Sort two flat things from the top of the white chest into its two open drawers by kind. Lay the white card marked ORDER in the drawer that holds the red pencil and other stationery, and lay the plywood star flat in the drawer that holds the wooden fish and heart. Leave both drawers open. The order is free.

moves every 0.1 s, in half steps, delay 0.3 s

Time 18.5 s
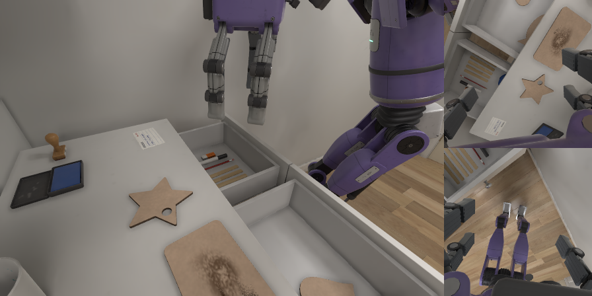C535 R543531466500600500528500596128e579420525 L510530333500600500472500404128e590483311

hold
R515500496
R537500490
R560500483e510492503
R575500477e508494504
R570500480e510488497
R551500485
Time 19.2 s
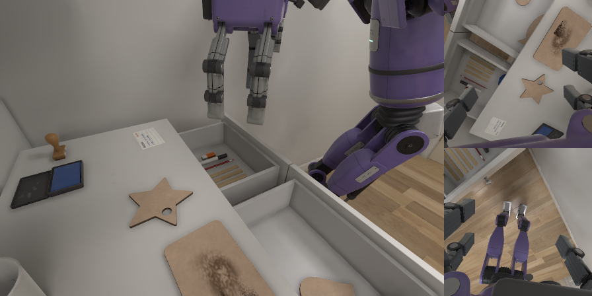C535 R550531464500600500528500596128e580419525 L510530333500600500472500404128e590483311

R530500490
R512500496
hold
hold
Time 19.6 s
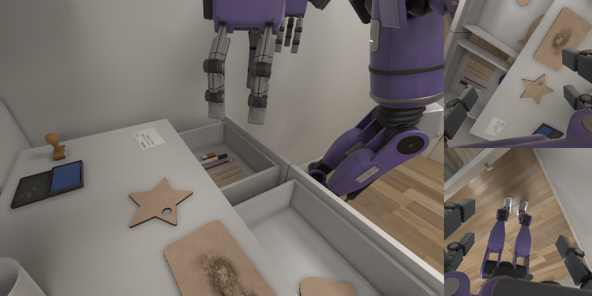C535 R562531461499600500528500596128e582416524 L510530333500600500472500404128e590483311

R500498500 L500502500
L500508500e496516501
R499498498e503508508 L500518500499500498500e491540502
R500498500e504516512 L500526500e490558503
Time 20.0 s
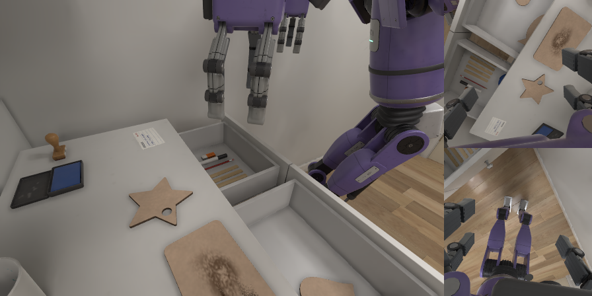C535 R562531461500600500528500596128e582416524 L510530333500600500472500404128e590483311

Re506522518 L498530501e490564503
Re507530520 L500534500e490568503
Re508534521 L500534500e491568504
R500498500e508536521 L500534500e491566504
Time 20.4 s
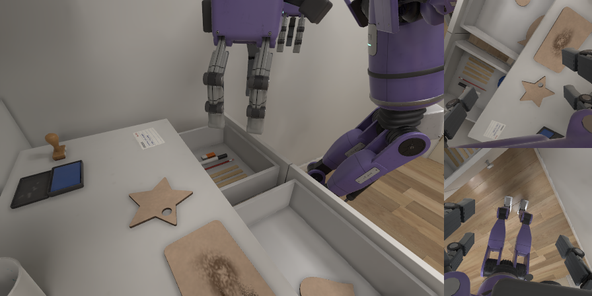C535 R562530461500600500528500596128e583420527 L510535333501600499472500404128e589494311

Re508534517 L500534500e492562503
R500502500e508532514 L500532500e492558503
R500502500e506528511 L500526500e492548503
Re504524509 L500520500e495540504
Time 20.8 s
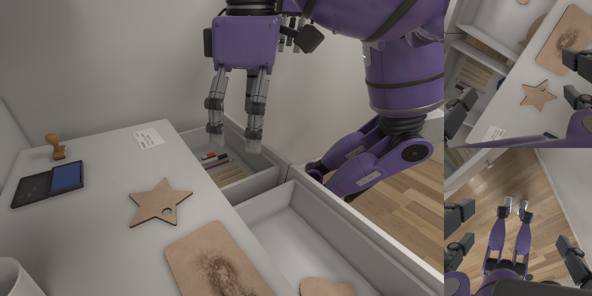C535 R562530461500600500527500596128e585427531 L510543333501600499472500404128e587509312

R499500498 L500514500501500502500e497530502
R500504500 Le498516501
hold
L500500500
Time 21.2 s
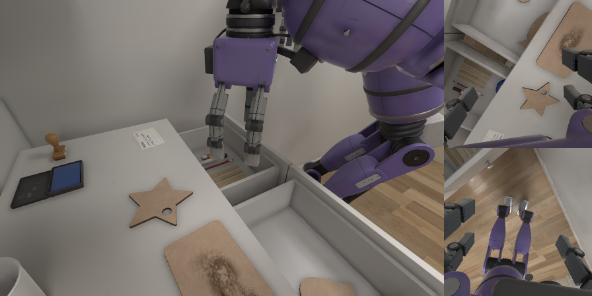C535 R562531461500600500528500596128e586432533 L510548333500600500472500404128e586518312

hold
hold
R500500500 L482508519500506500482e488472501
L461518541500512500464e475434504
L441524561500516500500e460400513
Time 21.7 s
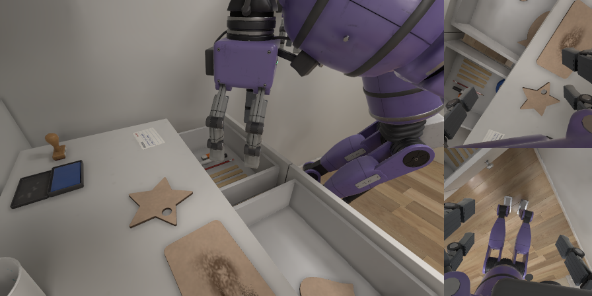C535 R562531461500600500528500596128e586433533 L510548333500600500472500404128e586518312

L436528568500516500500e450402523
L458518544500510500500e462454519
L485504514501504502500e488510504
L500502500e498542497
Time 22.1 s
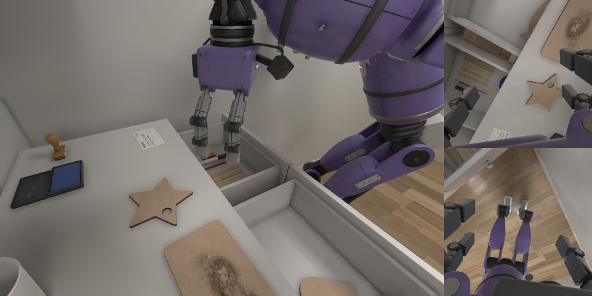C535 R562531461500600500527500596128e586433533 L501552342501600500464500407110e577500315

Le498546497
Le494544502
L492502509500502500500e485534506
L473512528500508500497
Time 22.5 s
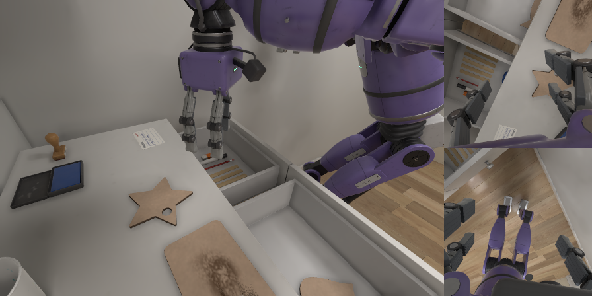C535 R562531461500600500528500596128e586433533 L498554346500600500461500408092e575505316

L456518545500512500497e458456521
R498500501 L451520551498512501497e452456526
L451518549500512500500
L450518547501514502500
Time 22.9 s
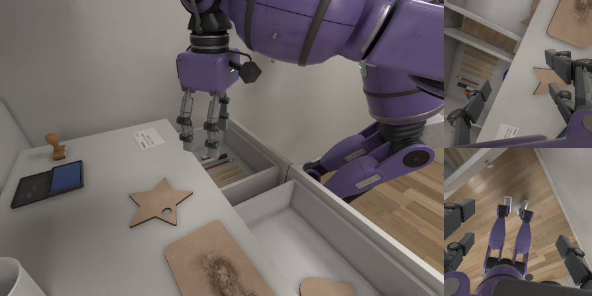C535 R562531461500600500528500596128e586433533 L494555350501600500457500410092e569505319

L450522550501514502500
L443526560501516502500
L429530573501518502500
L424532579500520503500
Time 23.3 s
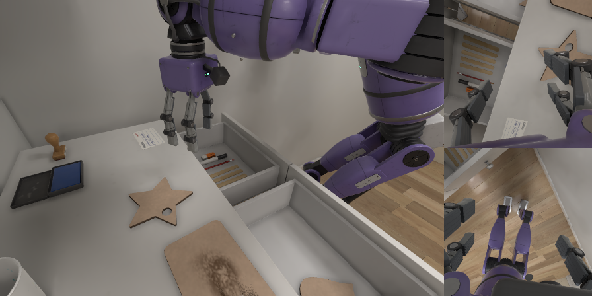C535 R562531461500600500527500596128e586433533 L483559360501600500448500414089e556510326

L424532579500520503500
L426532578498520501500
L426532578498522501500
L426532578501522502500
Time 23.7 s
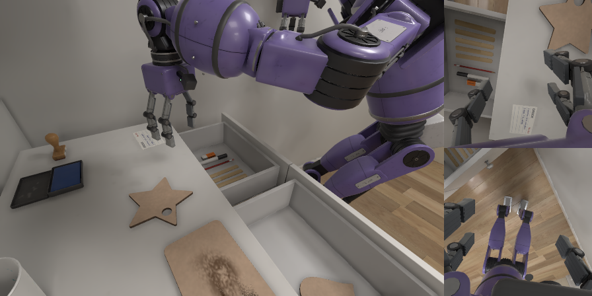C535 R562531461500600500527500596128e586433533 L468566376501600500437500422089e540522342

L426532575501520502500
L428532574500518503500
L430530570500518503500
L445524553500514503500
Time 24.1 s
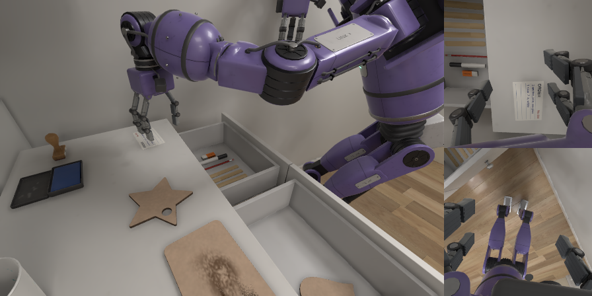C535 R562531461500600500528500596128e586433533 L452573393502600500425501434089e526525364

L462518536500510503500
L481510514
L494504502
hold
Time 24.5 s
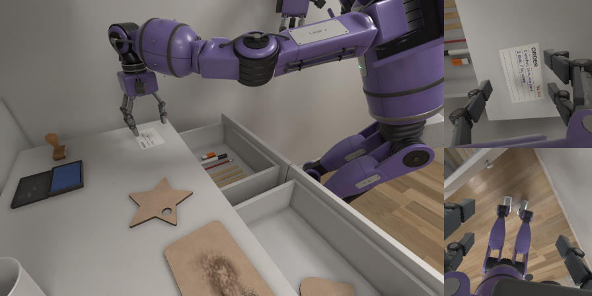C535 R562531461500600500527500596128e586433533 L439578407502600500418501443089e518522385

hold
L499502498
hold
L500514500
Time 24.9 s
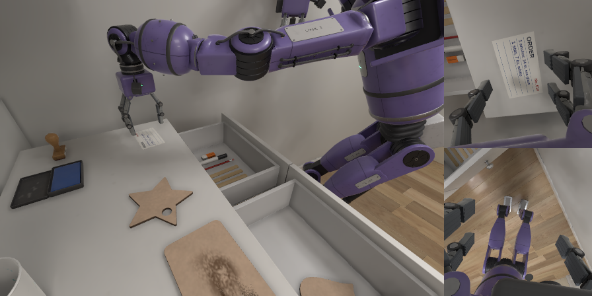C535 R562531461500600500528500596128e586433533 L437579408501600500417501444089e518522386

L497538500501500502500
L497550500
L499544498
L498530501500500500496
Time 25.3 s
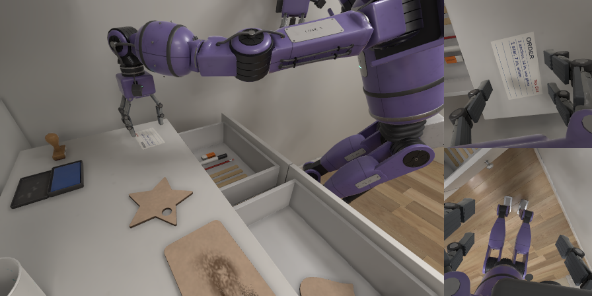C535 R562531461500600500528500596128e586433533 L437582408500600500417500444089e518524386

L500518500
hold
hold
L500504500500500500500
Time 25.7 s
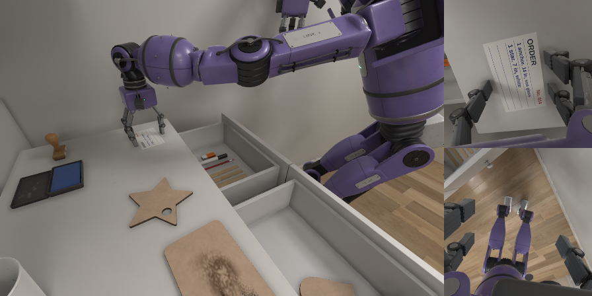C535 R562531461500600500527500596128e586433533 L436589408500600500417500444089e518526388

L500504500500500500490
L500504500500500500490
L500506500500500500491
hold
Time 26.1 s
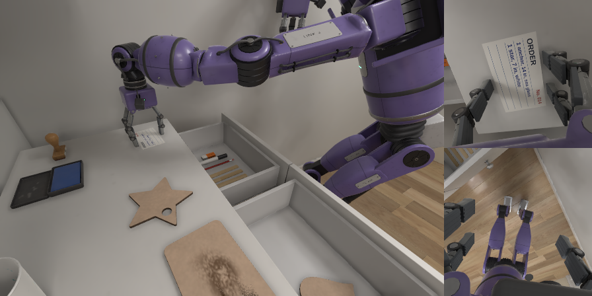C535 R562531461500600500528500596128e586433533 L436589408500600500417500444080e518526388

hold
hold
hold
hold
L499500498
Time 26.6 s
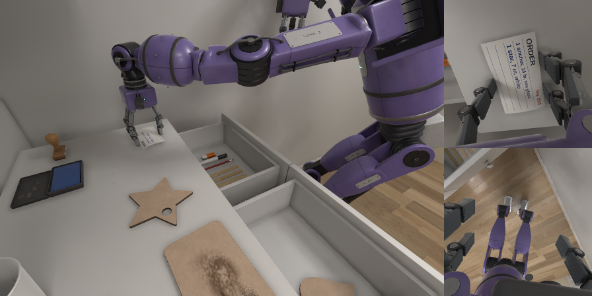C535 R562531461500600500528500596128e586433533 L436589408500600500417500444073e518526388

L500482497
L499462498
L500448500
L501458502
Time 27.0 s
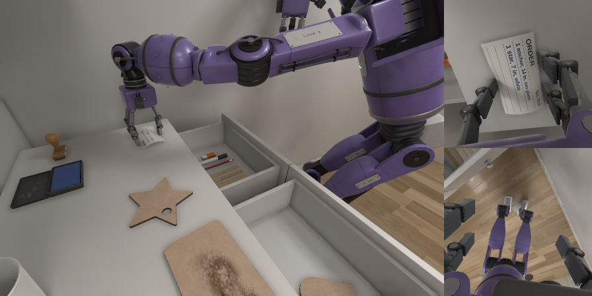C535 R562531461500600500527500596128e586433533 L436587408500600500417500444071e518526387

L500480500
hold
L500502500
hold
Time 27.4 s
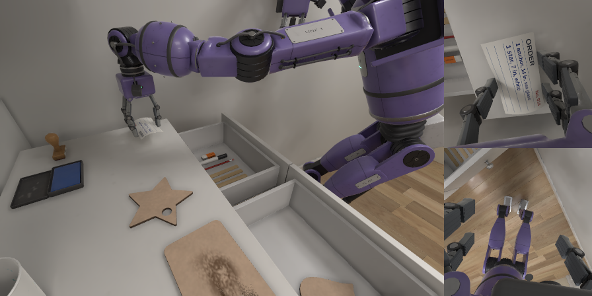C535 R562531461500600500528500596128e586433533 L437579408500600500417500444071e518522386

hold
L524500495
L552502489e526526418
L580502483
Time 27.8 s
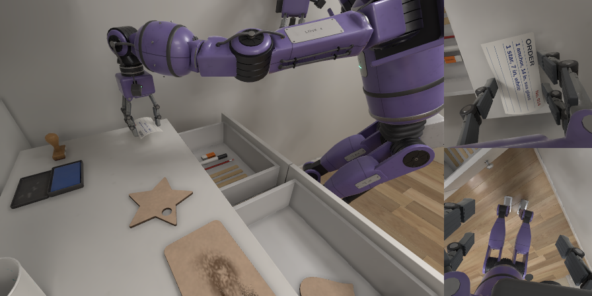C535 R562531461500600500528500596128e586433533 L437579408500600500417500444071e518523386

L598502482
L607502480
L607502480
L607502480
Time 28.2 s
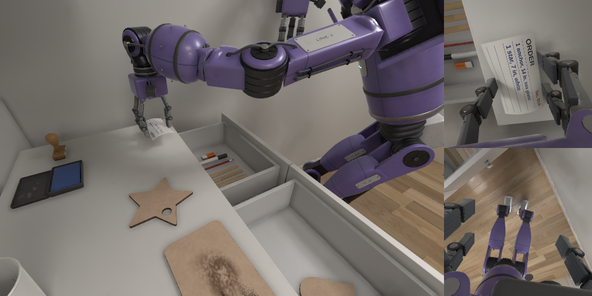C535 R562531461500600500528500596128e586433533 L452580405499600499417499444071e526529365

L607502480
L606502481
L606504481
L606512481e558478434
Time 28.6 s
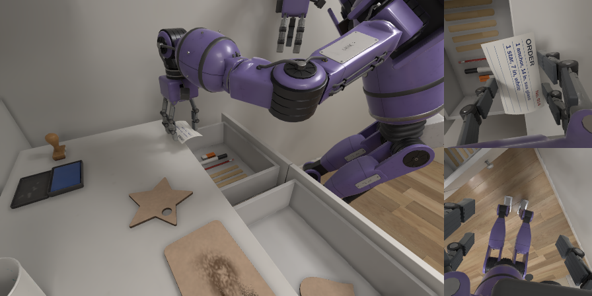C535 R562531461500600500528500596128e586433533 L475580401499600500417499444071e539531346

L601524482
L590548483
L573572488
L547590493
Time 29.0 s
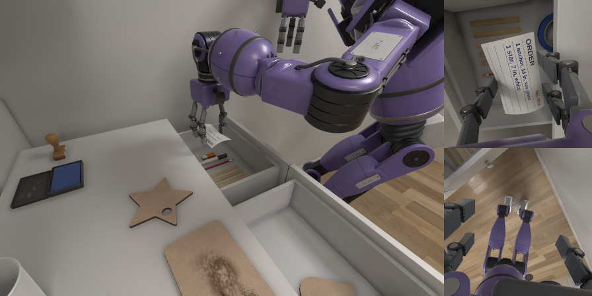C535 R562531461500600500528500596128e586433533 L497583397499600500417499444071e551527332

L524600495
L509606498
L503604500
L503598500
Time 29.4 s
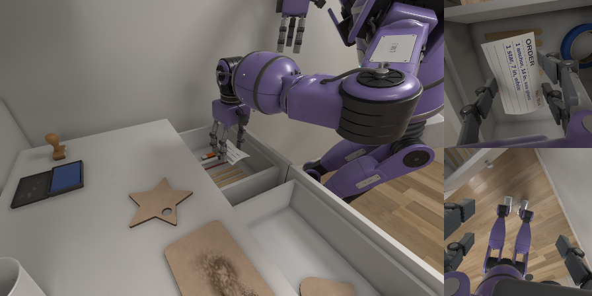C535 R562531461500600500528500596128e586433533 L508601395500600500417500444071e559533328

L500590500
L500566500
L500540500
L500516500
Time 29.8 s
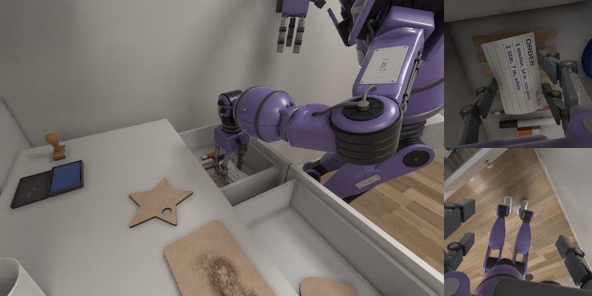C535 R562531461500600500527500596128e586433533 L509623395501600500417500444071e561544331

hold
L500500500
hold
L500500500500500500516
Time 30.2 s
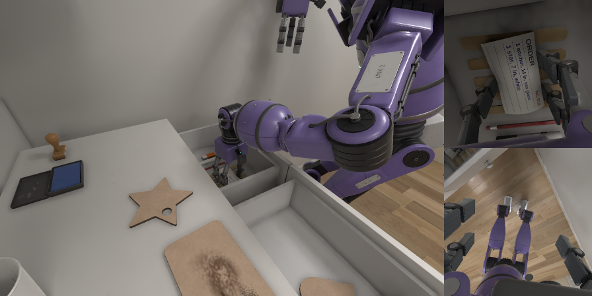C535 R562531461500600500528500596128e586433533 L509628395500600500417500444071e562547333

L500500500
hold
hold
hold
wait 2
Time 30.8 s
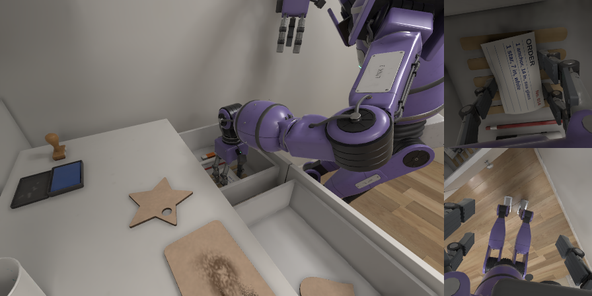C535 R562531461500600500528500596128e586433533 L509628395500600500417500444085e562547332

hold
L500474500
L500446500500500500518
L500418500
L500404500500500500533
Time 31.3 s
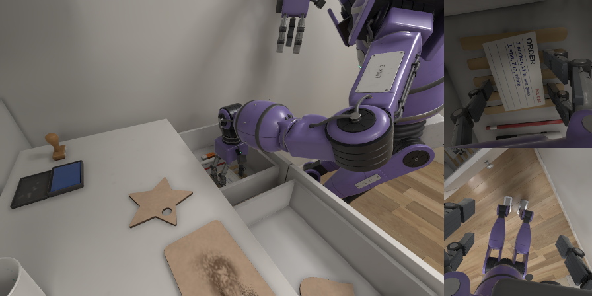C535 R562531461500600500528500596128e586433533 L509626395500600500417500444087e562546332

L499396498
L499394498
L494394495499504498500
L486400485499508498500
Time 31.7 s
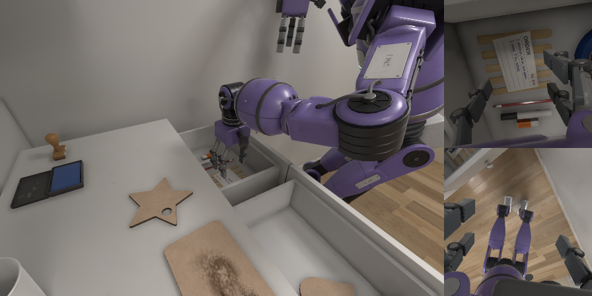C535 R562531461500600500528500596128e586433533 L509606395499600500417499444099e560535328

L469422461502516499500
L452448436502526499500
L441472421499532498500
L435486416499534498500
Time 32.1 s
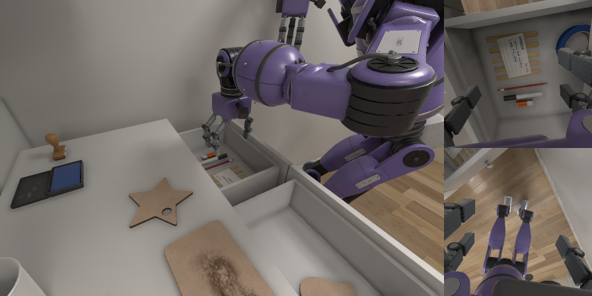C535 R562531461500600500527500596128e586433533 L505586391499600500413499450120e559522325

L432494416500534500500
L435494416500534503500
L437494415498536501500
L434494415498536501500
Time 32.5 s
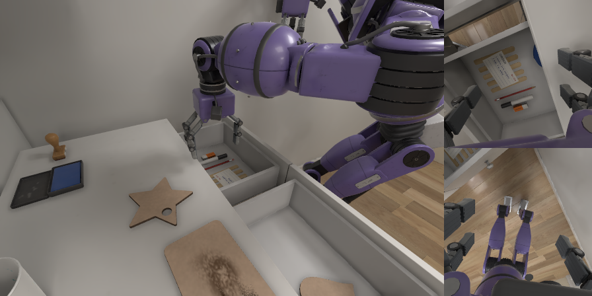C535 R562531461500600500528500596128e586433533 L492581373501600501404501473120e560516324

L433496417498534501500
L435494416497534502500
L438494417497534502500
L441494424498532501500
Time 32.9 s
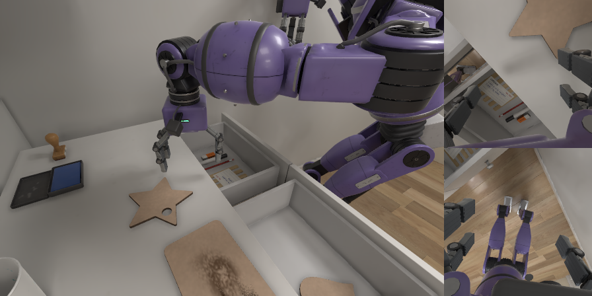C535 R562531461500600500527500596128e586433533 L478580355501600501400501500120e557517326

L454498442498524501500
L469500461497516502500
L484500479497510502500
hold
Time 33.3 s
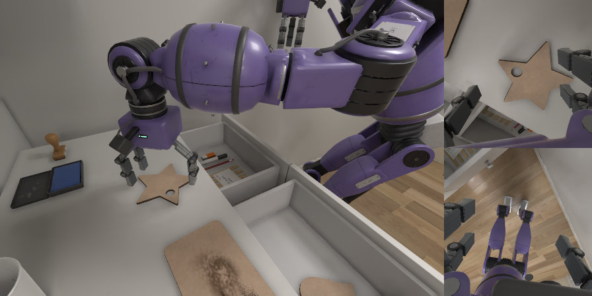C535 R562531461500600500527500596128e586433533 L466579339501600502403501522120e550519332

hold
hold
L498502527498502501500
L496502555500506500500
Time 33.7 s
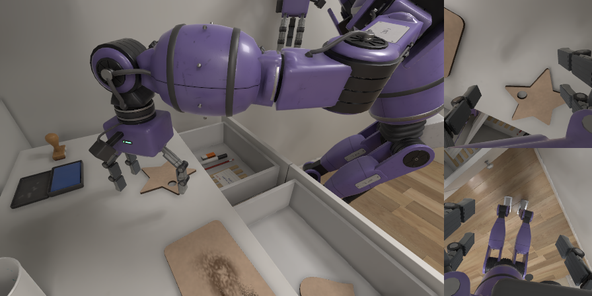C535 R562531461500600500528500596128e586433533 L464578336500600500404500527120e548519333

L496502578500508500500
L494502589500510500500
L495502576500508500500
L497502552500506500500
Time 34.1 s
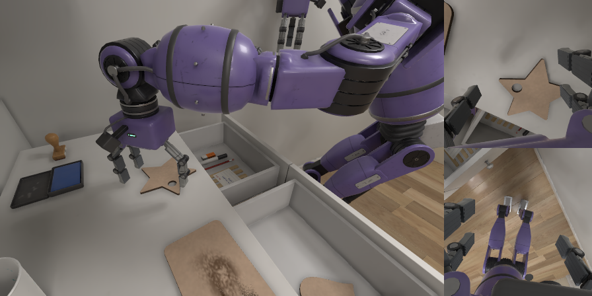C535 R562531461500600500528500596128e586433533 L464579346500600500405500530120e547521334

L499500526
hold
hold
hold
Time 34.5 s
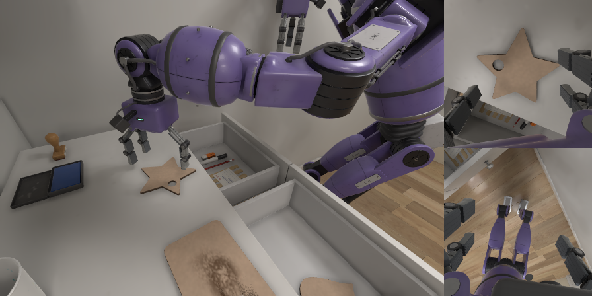C535 R562531461500600500528500596128e586433533 L463579358500600499406500535120e544523337

hold
hold
L500500497
hold
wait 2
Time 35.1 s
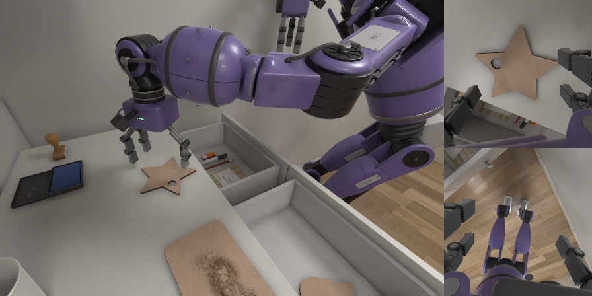C535 R562531461500600500528500596128e586433533 L463579358500600500406500535120e544523337

L500528500
L500552500
L500558500
L498542501
L501522502
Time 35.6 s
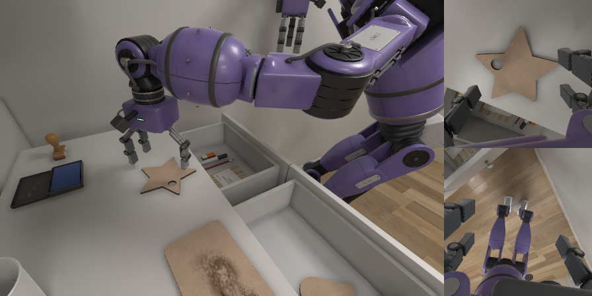C535 R562531461500600500528500596128e586433533 L463583358500600500406500535120e545526338

L500506500
hold
L500500500500502500470
hold
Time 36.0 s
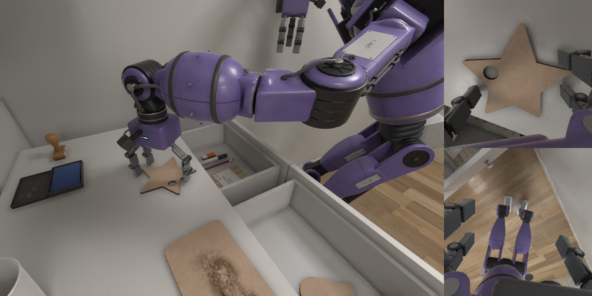C535 R562531461500600500528500596128e586433533 L463591358500600500406500535120e545528338

L500500500500500500500
hold
hold
hold
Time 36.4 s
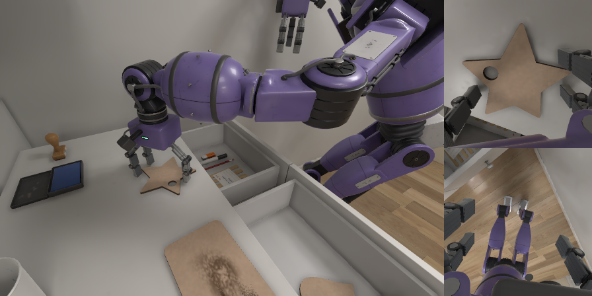C535 R562531461500600500528500596128e586433533 L463591358500600500406500535120e545528338

hold
hold
L500502500500500500493
L500486500500500500504
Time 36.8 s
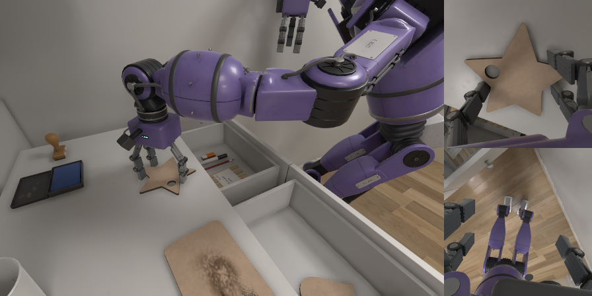C535 R562531461500600500528500596128e586433533 L463590358500600500406500535096e545528338

L500464500
L499446498
L500446500
L501466502
